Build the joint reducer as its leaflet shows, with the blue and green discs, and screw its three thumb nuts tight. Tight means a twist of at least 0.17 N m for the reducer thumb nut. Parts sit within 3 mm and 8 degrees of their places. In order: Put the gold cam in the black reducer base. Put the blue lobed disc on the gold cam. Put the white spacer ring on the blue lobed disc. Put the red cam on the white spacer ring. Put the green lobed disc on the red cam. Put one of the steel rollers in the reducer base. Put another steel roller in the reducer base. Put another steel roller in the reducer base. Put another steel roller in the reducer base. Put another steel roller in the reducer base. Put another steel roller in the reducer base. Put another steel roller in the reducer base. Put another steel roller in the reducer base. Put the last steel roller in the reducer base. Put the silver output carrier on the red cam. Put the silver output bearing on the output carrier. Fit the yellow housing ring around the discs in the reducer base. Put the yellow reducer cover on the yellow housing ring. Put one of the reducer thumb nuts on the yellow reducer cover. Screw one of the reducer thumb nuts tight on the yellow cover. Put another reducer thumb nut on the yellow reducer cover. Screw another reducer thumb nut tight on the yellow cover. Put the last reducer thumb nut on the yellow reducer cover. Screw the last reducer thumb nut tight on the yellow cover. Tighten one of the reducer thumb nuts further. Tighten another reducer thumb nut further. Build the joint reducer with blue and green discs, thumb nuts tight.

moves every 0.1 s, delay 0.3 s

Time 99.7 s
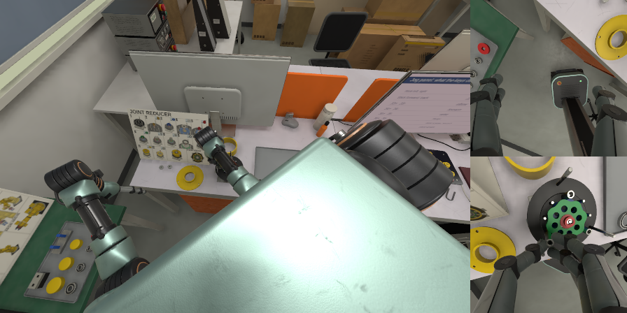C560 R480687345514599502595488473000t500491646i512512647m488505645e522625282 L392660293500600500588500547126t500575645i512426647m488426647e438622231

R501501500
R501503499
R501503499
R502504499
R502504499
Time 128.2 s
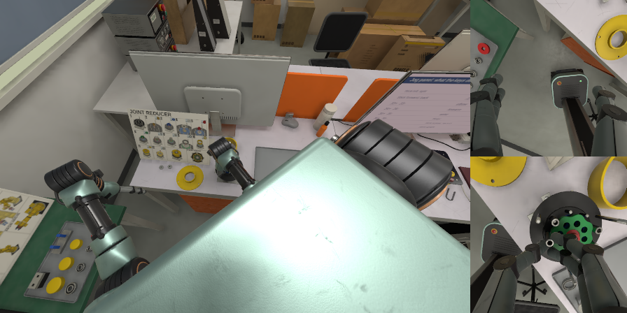C560 R487691339501599511551490585000t500491646i512511647m488505644e534628270 L392660293500600500588500547126t500575645i512426647m488426647e438622231

hold
hold
Rt500502499i500495498
Rt500499500i500501500
Rt500498500i500502500m500502500
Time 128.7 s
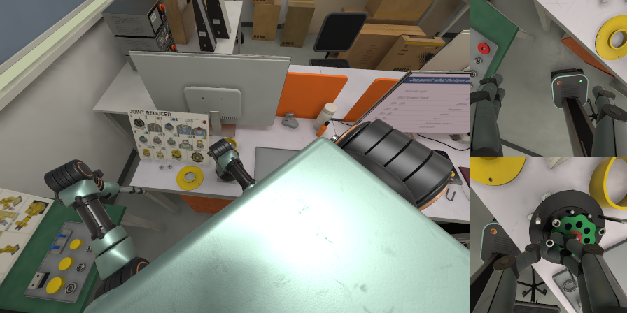C560 R487693339501599511551490585000t500491646i512511647m488505644e534628270 L392660293500600500588500547126t500575645i512426647m488426647e438622231

Rt500497500i500503500m500504500
Rt500497500i500503500m500505501
Rt500495500i500504500m500506501
Ri500502499m500506501
Rm500505501
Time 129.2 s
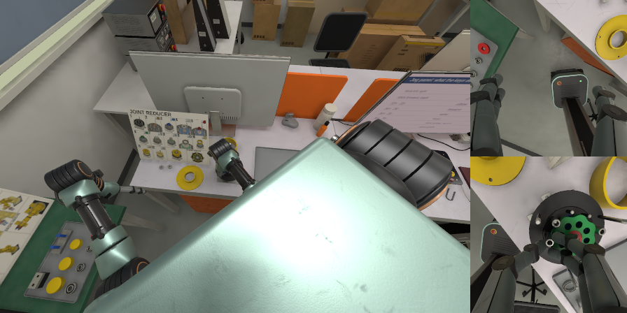C560 R487693339501599511551490585005t500488646i512514648m488506644e534628270 L392660293500600500588500547126t500575645i512426647m488426647e438622231

Rm500504501
hold
Ri500499500
hold
R500498499
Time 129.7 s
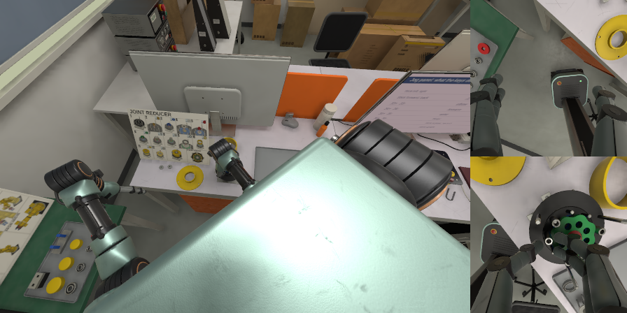C560 R487693339501599511551490585015t500483646i512516647m488515646e534628270 L392660293500600500588500547126t500575645i512426647m488426647e438622231

hold
R501494499
R502488500i500501500
R508478500500499500500t500499500i500502500m500502501
R517468500500496500500
R533472501500488500500m500502500
R551488503499476499500
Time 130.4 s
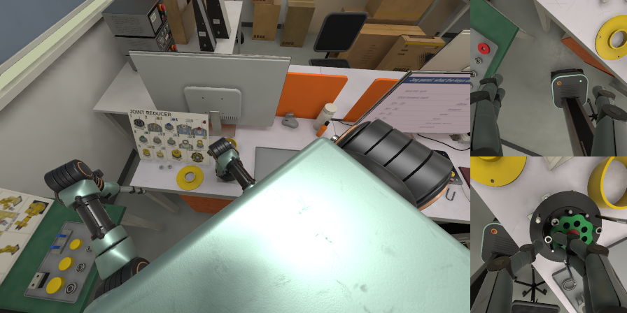C560 R487690339501599511552490585015t500483646i512515647m488515646e534628270 L392661293500600500588500547126t500575645i512426647m488426647e438622231

R562501504499470499500
R565509504499470499500
R564513504499471499500
R561514504499472500500
R560513503499473500500
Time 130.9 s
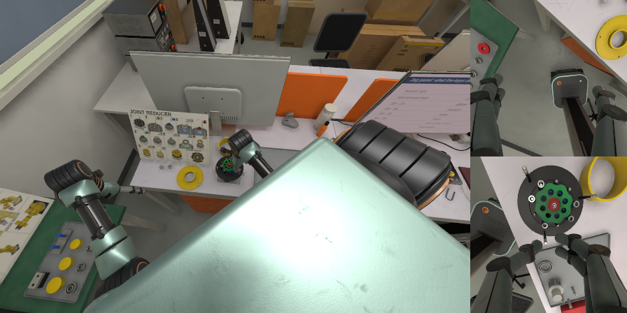C560 R507681341499599510523490597018t500482646i512517647m488517646e558628273 L392661293500600500588500547126t500575645i512426647m488426647e438622231

R561513503499473500500
R561513503499473500500
R562513503500473499500
R563513503500473499500
R560513503499475500500
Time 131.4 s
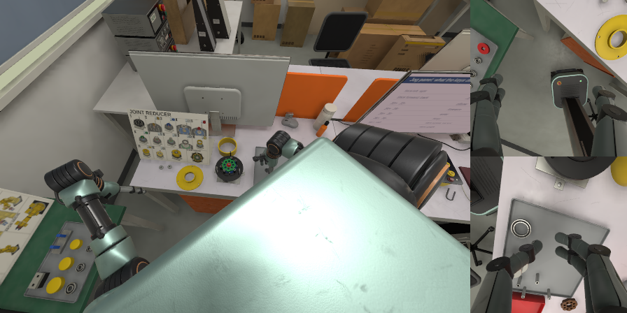C560 R544689343495600506465492593018t500482646i512517647m488517646e603601289 L392660293500600500588500547126t500575645i512426647m488426647e437622231

R557514503499476500500
R548515503500479499500
R535514502500483499500
R519512500500489500500
R507507499500494500500
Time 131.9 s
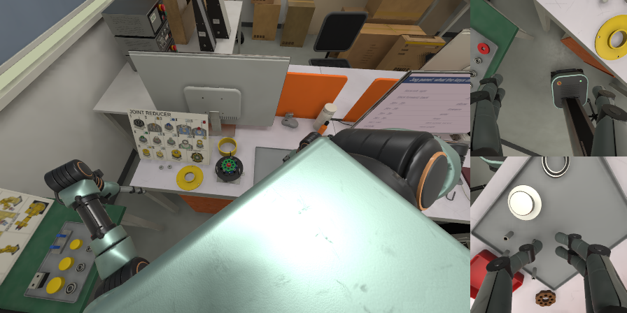C560 R573697345493600502429493570018t500482646i512517647m488517646e612584296 L391660293500600500588500547126t500575645i512426647m488426647e437622231

hold
hold
hold
hold
hold
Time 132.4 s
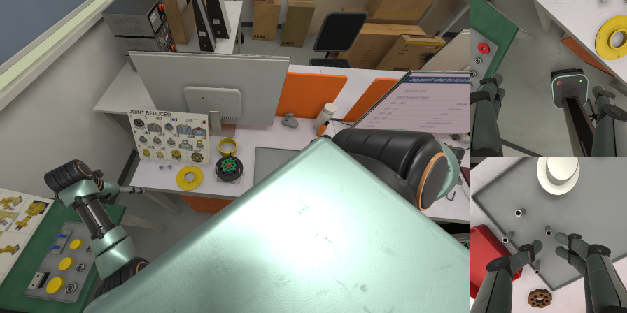C560 R584702346493600501417494556018t500482646i512517647m488517646e611587295 L391660293500600500588500547126t500575645i512426647m488426647e437622231

R499498498
hold
R499499498
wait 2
R500503499
R500508499501500500500
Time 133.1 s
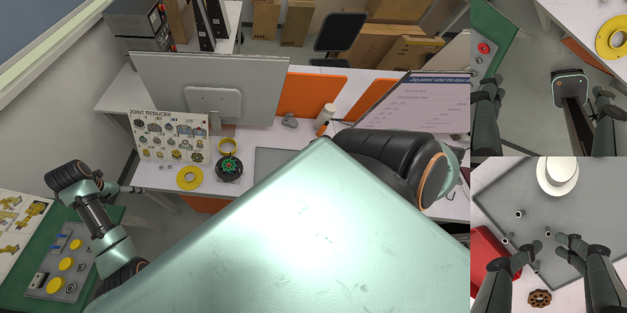C560 R583702346493600501417494556018t500482646i512517647m488517646e611587294 L391660293500600500588500547126t500575645i512426647m488426647e437622231

R499513499
R499516499
R499514499
R500509499
R500503499
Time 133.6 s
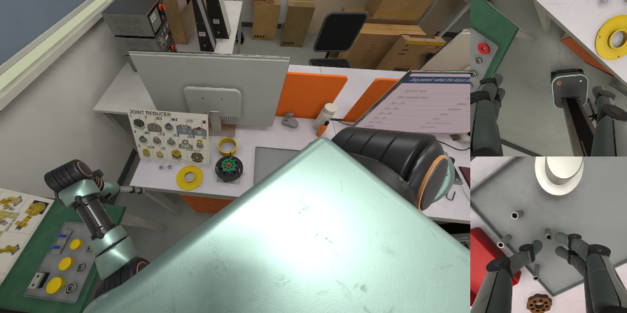C560 R583707346493600502417493556018t500482646i512517647m488517646e609592292 L391660293500600500588500547126t500575645i512426647m488426647e437622231

hold
hold
Rt500505500i500495500m500496500
Rt500506500m500495500
R500499499t500506500i500494500
Rt500506500i500494500m500495500
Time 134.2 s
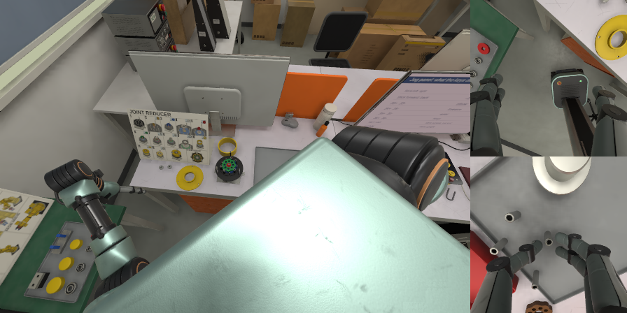C560 R583711346493600502417494556018t500482646i512517647m488517646e605597290 L391660293500600500588500547126t500575645i512426647m488426647e437622231

Rt500506500i500494500m500495500
Rt500501499i500499499m500495500
Rm500495500
Rm500495500
Rt500506498i500495498m500499499
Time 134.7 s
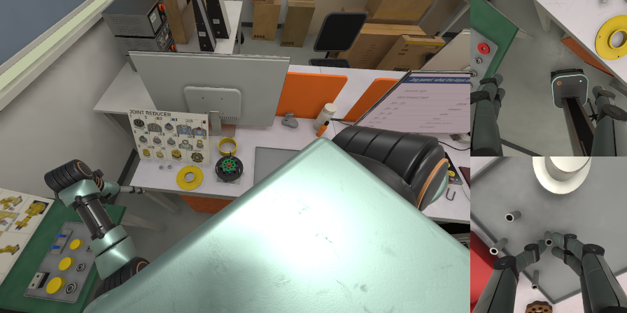C560 R583711346493600502417494556005t500489647i512512648m488511647e605597290 L392660293500600500588500547126t500575645i512426647m488426647e437622231

Rt500509497i500493498m500498498
hold
Rt500506498i500492498
Ri500491497
Rt500504499
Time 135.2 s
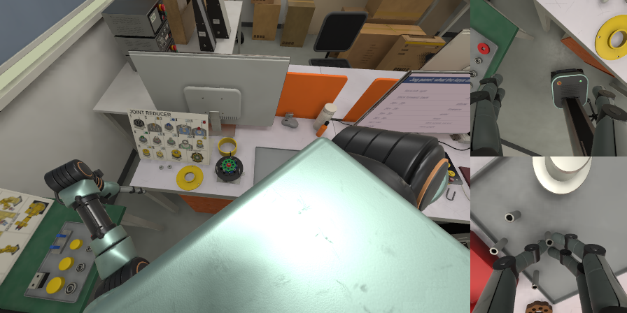C560 R583711346493600502417494556001t500491645i512513647m488505646e605597290 L392660293500600500588500547126t500575645i512426647m488426647e437622231

hold
R500498499
R500493499
R497487499500499500500
R491478500500496500500
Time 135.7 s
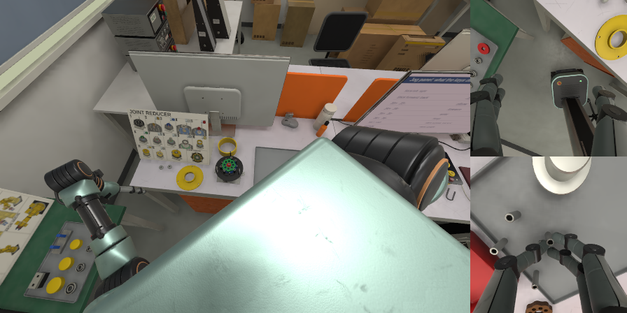C560 R583711346493600502417494556000t500491646i512513647m488505645e605597290 L392660293500600500588500547126t500575645i512426647m488426647e437622231

R481472502500490500500
R467472504499479500500
R454476505499469501500
R446480507499465501500
R444485507499465501500
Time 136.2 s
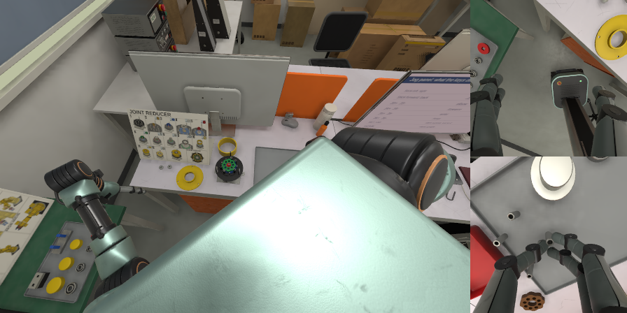C560 R579702347493600501413494549000t500491646i512512647m488505645e609590294 L391660293500600500588500547126t500575645i512426647m488426647e437622231

R443487508499465501500
R443487508499464501500
R441486508499463501500
R442487507499464501500
R443487507499465501500
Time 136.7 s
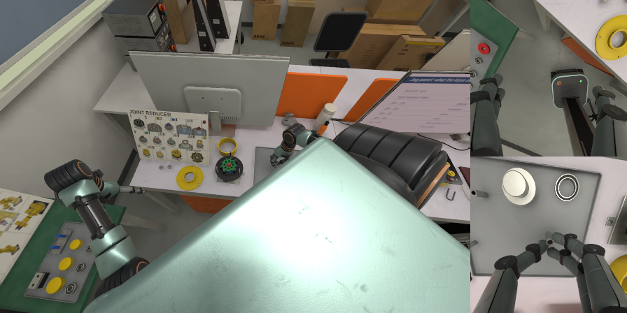C560 R551693351493600495401493489000t500491646i512512647m488505645e599602295 L392660293500600500588500547126t500575645i512426647m488426647e437622231

R444487507499465501500
R443487507499464501500
R442487507499464501500
R442489507499465501500
R444491506499467501500
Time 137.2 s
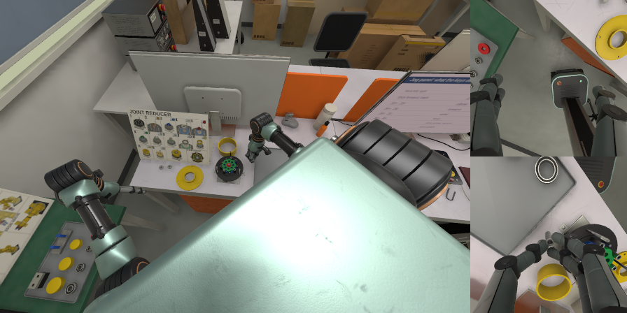C560 R517685356497599488435489425000t500491646i512512647m488505645e561623298 L392660293500600500588500547126t500575645i512426647m488426647e438622231

R455498505500471501500
R467506503500475501500
R483511501500486500500
R493510500
R500506499
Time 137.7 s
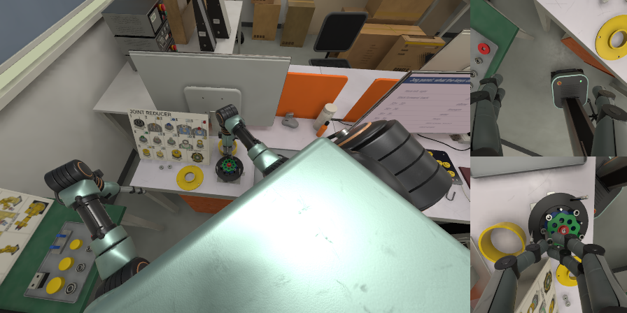C560 R491682359503599486485487402000t500491646i512512647m488505645e535623302 L392661293500600500588500547126t500575645i512426647m488426647e438622231

R501501500501500501500
hold
hold
hold
hold
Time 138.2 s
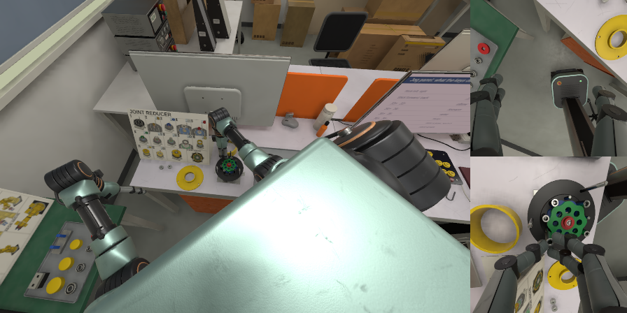C560 R486686360504599487498487401000t500491646i512512647m488505645e529621302 L392660293500600500588500547126t500575645i512426647m488426647e438622231

R501499499
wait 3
R501500499501500500500
R500501499502500499500
R499502499503500499500
R500502499
R500501498
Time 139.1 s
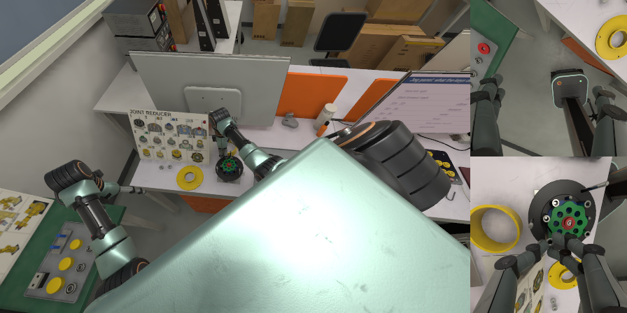C560 R486686360504599487498487401000t500491646i512512647m488505645e530622302 L392660293500600500588500547126t500575645i512426647m488426647e438622231

R501500498
R501500497
R501501498
R500502499
R500503499
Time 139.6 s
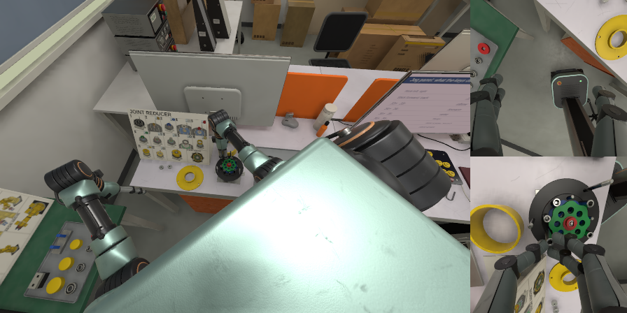C560 R486688360505599490498490401000t500491646i512512647m488505645e529622301 L392660293500600500588500547126t500575645i512426647m488426647e438622231

R500503499
R500504499
R500504499
R501504498
R501504499
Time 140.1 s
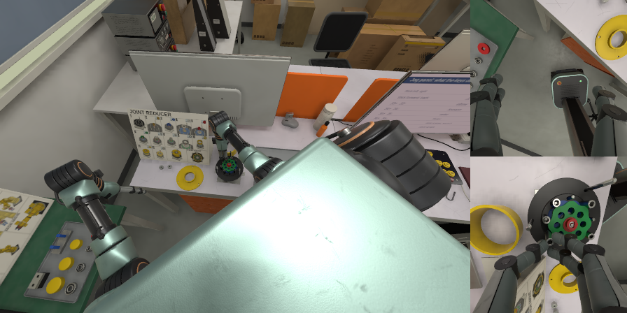C560 R486690359505599490498490401000t500491646i512512647m488505645e529622301 L392660293500600500588500547126t500575645i512426647m488426647e438622231

R500504499
R500503499
hold
hold
hold
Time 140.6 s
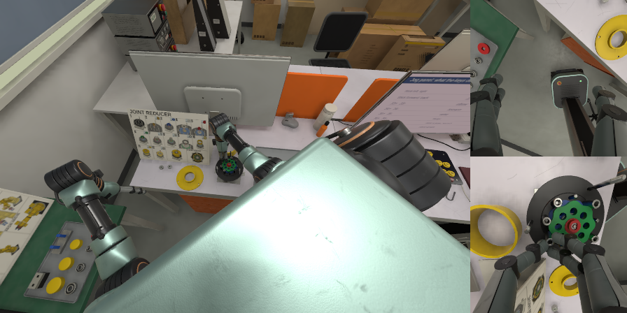C560 R486692359505599490498490401000t500491646i512512647m488505645e529622301 L392660293500600500588500547126t500575645i512426647m488426647e438622231

Rt500503499i500496499
Rt500501500i500499500
Rt500498500i500502500m500502500
Rt500497500i500503500m500503500
Rt500496499i500504499m500505500
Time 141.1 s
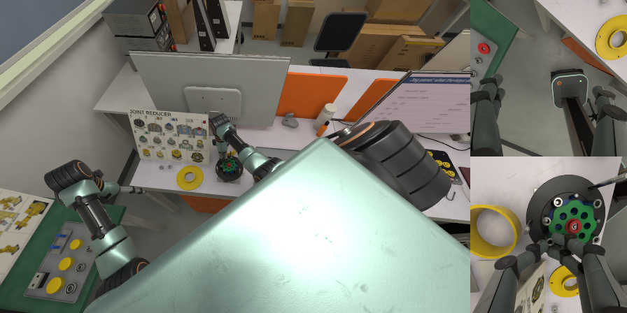C560 R486693359505599490498490401000t500491646i512512647m488505645e529622301 L392660293500600500588500547126t500575645i512426647m488426647e438622231

Rt500493500i500506500m500507501
Rt500495499i500503499m500507501
Rt500497500i500499500
Rm500504501
Ri500498500
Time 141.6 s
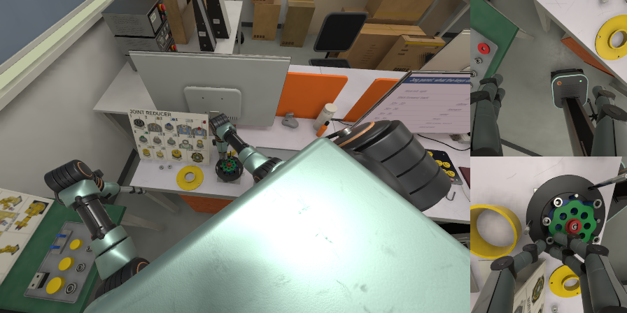C560 R486693359505599490498490401010t500486646i512517647m488509645e529622301 L392660293500600500588500547126t500575645i512426647m488426647e438622231

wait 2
R500498499
hold
R501495499
R501490499
R505481498t500499500i500501500m500502501
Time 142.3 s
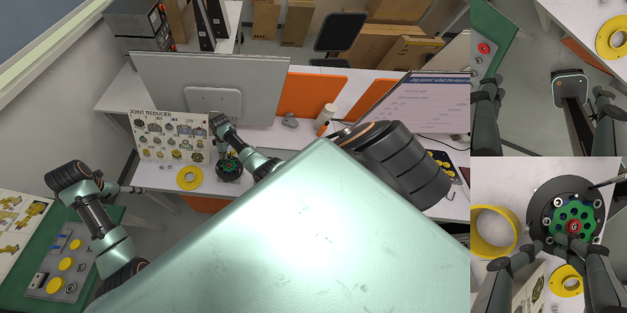C560 R486693359505599490498490401016t500483646i512516647m488515646e529622301 L392660293500600500588500547126t500575645i512426647m488426647e438622231

R512470496
R525470492500501500500m500502500
R543481487500503500500
R555495484500503500500
R558505483500503500500
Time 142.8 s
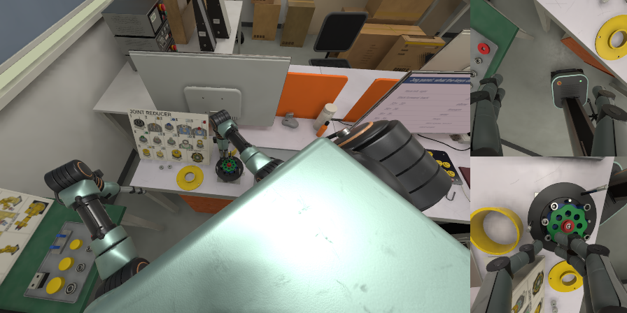C560 R488685359505599490498490400017t500483646i512517647m488516647e532623299 L392661293500600500588500547126t500575645i512426647m488426647e438622231

R558510483500503500500
R556512484501503500500
R556512484501503500500
R556512483500503501500
R557511483500503501500
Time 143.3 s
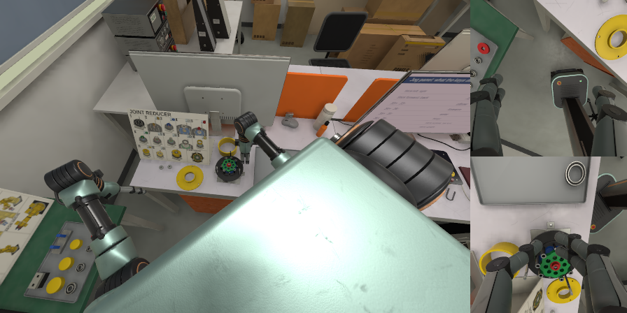C560 R515683351504600491492491401018t500482646i512517647m488517647e561624293 L392660293500600500588500547126t500575645i512426647m488426647e438622231

R557511483501503501500
R557512483501503500500
R555511483501502500500
R557511483500502500500
R555511483500503501500
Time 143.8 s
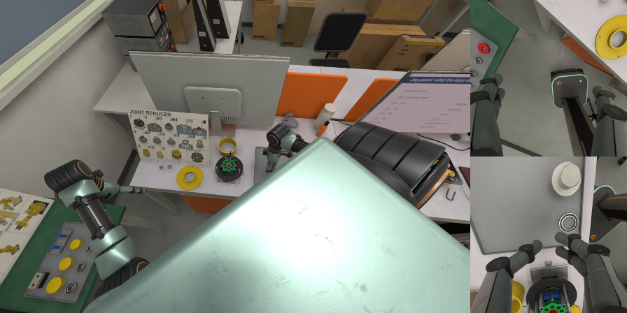C560 R546690342503600492487493401018t500482646i512517647m488517647e595608290 L392660293500600500588500547126t500575645i512426647m488426647e438622231

R551513485501503501500
R544513487501502500500
R532512490
R518511494501501500500
R507508496
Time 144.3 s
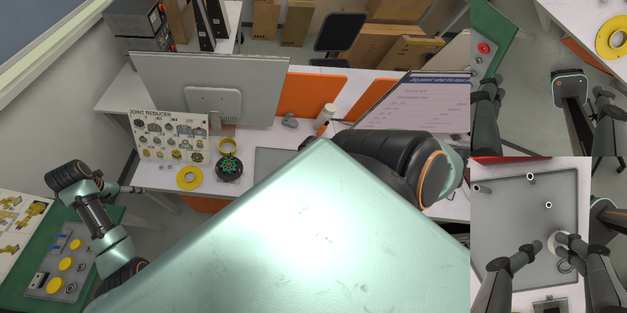C560 R578698333501600493481494402018t500482646i512517647m488517647e613582294 L391660293500600500588500547126t500575645i512426647m488426647e437622231

R502503498
hold
R500499499
hold
hold
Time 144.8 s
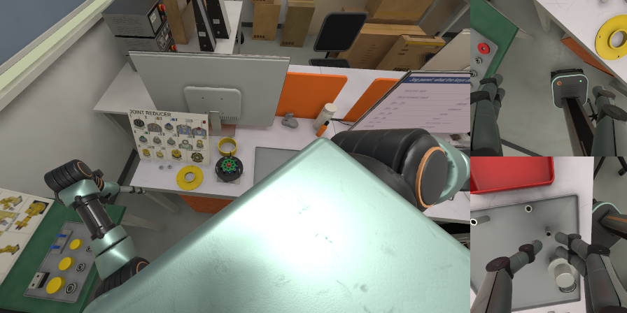C560 R585702331501600494480494402018t500482646i512517647m488517647e613584291 L391660293500600500588500547126t500575645i512426647m488426647e437622231

hold
R499499498
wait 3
R500503499
R500508498
R499513498
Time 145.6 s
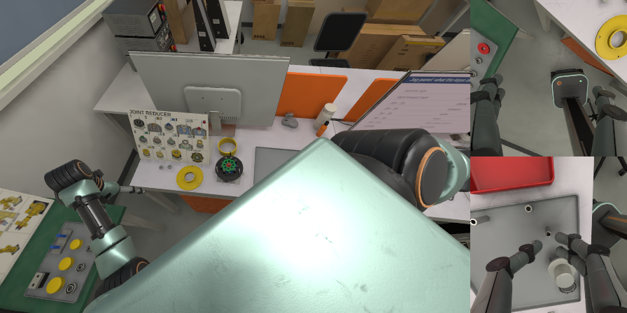C560 R585702331501600494480494402018t500482646i512517647m488517647e613584291 L391660293500600500588500547126t500575645i512426647m488426647e437622231

R500516499
R500514499500500500500
R499509498
hold
R500500499
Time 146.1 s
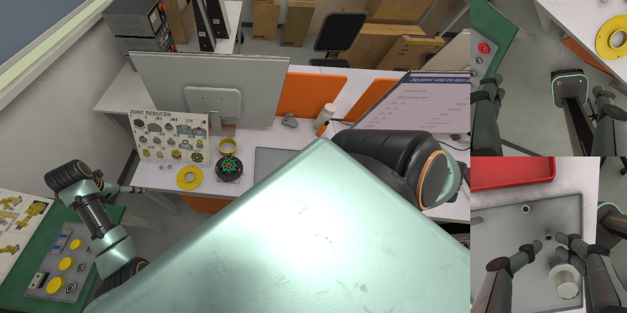C560 R585709331501600494480494402018t500482646i512517647m488517647e609593286 L391660293500600500588500547126t500575645i512426647m488426647e437622231

hold
Rt500506500i500494500m500495500
R500499499
Rt500506500i500494500m500495500
Rt500506500i500494500m500495500
Rt500506500i500496500m500495500
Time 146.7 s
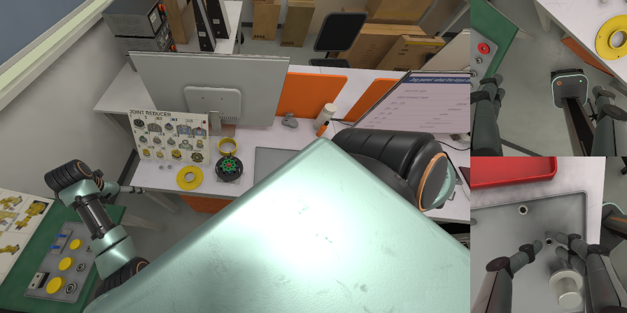C560 R585711331501600494480494402016t500483646i512516647m488517647e608594285 L391660293500600500588500547126t500575645i512426647m488426647e437622231

Rt500500499i500499499m500495500
Rm500495500
Rt500504498i500495498m500499499
Rt500508498i500493498m500498499
Rt500509497i500492498m500498498
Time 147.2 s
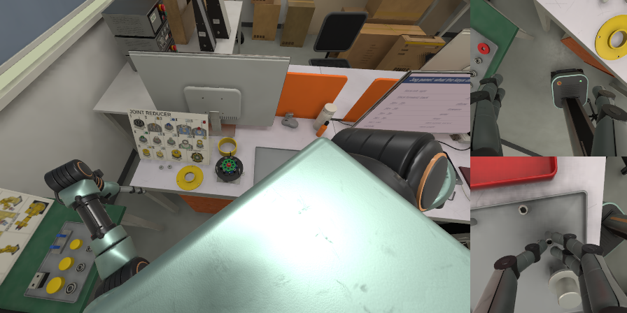C560 R585710331501600494480494402004t500490647i512512648m488509647e608594285 L392660293500600500588500547126t500575645i512426647m488426647e437622231

Rm500498499
Rt500506498i500491497
hold
hold
R500493499
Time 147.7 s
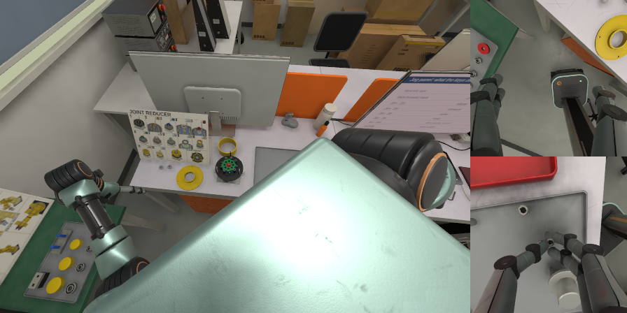C560 R585711331501600494480494402000t500492645i512512648m488505645e608594285 L392660293500600500588500547126t500575645i512426647m488426647e437622231

R500486499
R499474500
R495463501
R483458503
R470457505499499500500
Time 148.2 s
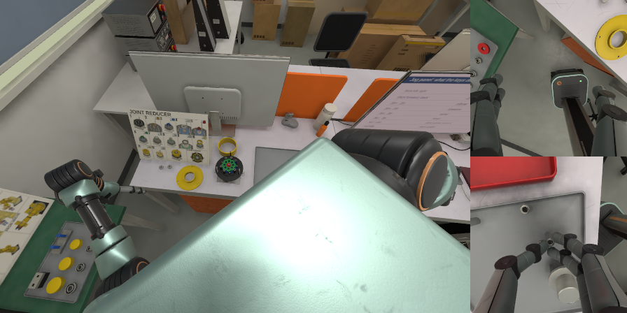C560 R585707331501600494480494402000t500492646i512512648m488505645e612587289 L391660293500600500588500547126t500575645i512426647m488426647e437622231

R457468507498498500500
R448481509498497500500
R444489511499497500500
R442492511499497500500
R443494511499497500500
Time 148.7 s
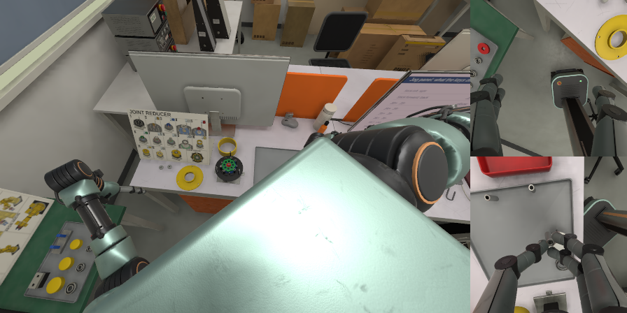C560 R573688334502600493482493402000t500492646i512512648m488505645e614571304 L391661293500600500588500547126t500575645i512426647m488426647e437622231

R441494513499497500500
R440494513499497500500
R442494512499497499500
R444494512499497499500
R442493512499497500500
